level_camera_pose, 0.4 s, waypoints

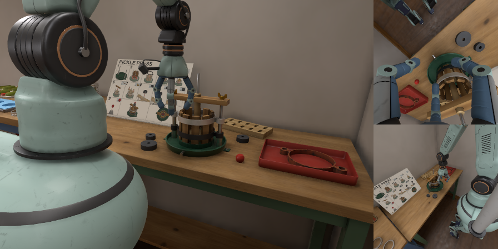R -37 192 724, 0 100 0, 6 0 100, 72, tips 0 -44 146, 38 22 147, -38 22 146. Base. Camera 366, 1 32 95, 100 -2 0
R491548431500600500506500600072t500500500i500500500m500500500 B500500500

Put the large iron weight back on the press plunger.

R472563439500600500454500589072
